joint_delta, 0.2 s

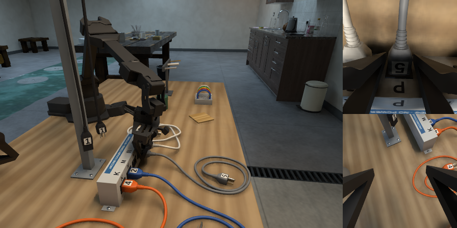R joints 47 -9 111 31 49 139, 277 -118 974, 5 63 -77, 97 -23 -12, 66. L joints 37 32 80 8 76 -142, 411 169 798, -19 -3 -98, 7 -100 1, 34. Camera 607 -347 1164, -19 89 -41, 98 21 0

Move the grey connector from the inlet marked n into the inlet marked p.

L500499490500519500506
